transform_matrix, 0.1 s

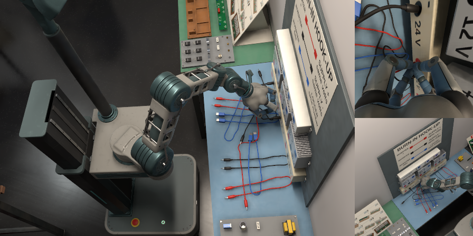R 625 145 107, 61 0 -80, 57 -70 43, 5, tips 0 -15 154, 8 0 150, 0 9 151, -12 0 153. Base. Camera 469 -580 1377, -15 48 -87, 99 3 -16
matrix: 0.559 0.566 0.606 0.625 0.711 -0.703 0.001 0.145 0.427 0.431 -0.795 0.107; gripper: 0.005; thumb: 0.000 -0.015 0.154; index: 0.008 0.000 0.150; middle: 0.000 0.009 0.151; ring: -0.012 0.000 0.153
base: 0.000 0.000 0.000

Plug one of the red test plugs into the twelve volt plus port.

matrix: 0.557 0.562 0.612 0.628 0.709 -0.705 0.002 0.147 0.433 0.433 -0.791 0.107; gripper: 0.000; thumb: 0.000 0.007 0.138; index: -0.019 0.000 0.128; middle: 0.000 -0.019 0.128; ring: 0.019 0.000 0.127
